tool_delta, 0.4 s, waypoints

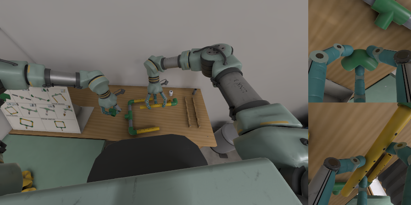R 12 528 391, 8 94 -33, 10 -33 -94, 56, tips 0 3 140, 42 31 147, -42 33 146. L -243 532 337, 0 100 0, 92 0 -39, 27, tips 0 22 145, 18 -10 145, -19 -11 146. Base. Head -7 53. Camera 602, 0 80 60, 100 0 0

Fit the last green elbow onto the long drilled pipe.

R500500500500500500485t500523479i495477497m506477498 L507510491500500458485t500487494i482507491m520511489 B500500500 E500500
